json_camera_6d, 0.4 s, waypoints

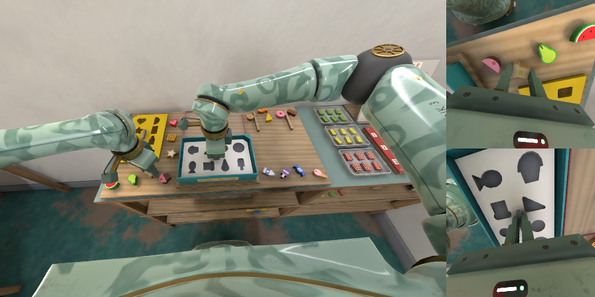R -22 21 492, -1 55 84, -7 -84 54, 7. L -246 74 498, 0 56 83, -91 -34 23, 33. Base. Camera 488, 0 -56 -83
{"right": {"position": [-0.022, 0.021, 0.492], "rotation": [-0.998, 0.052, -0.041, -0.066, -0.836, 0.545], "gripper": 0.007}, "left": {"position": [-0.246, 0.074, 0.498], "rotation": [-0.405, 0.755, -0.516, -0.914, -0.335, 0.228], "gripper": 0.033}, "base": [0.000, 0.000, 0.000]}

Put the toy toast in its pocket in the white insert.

{"right": {"position": [-0.022, 0.022, 0.493], "rotation": [-0.998, 0.052, -0.041, -0.066, -0.836, 0.544], "gripper": 0.000}, "left": {"position": [-0.246, 0.075, 0.498], "rotation": [-0.405, 0.755, -0.515, -0.914, -0.335, 0.229], "gripper": 0.028}, "base": [0.000, 0.000, 0.000]}
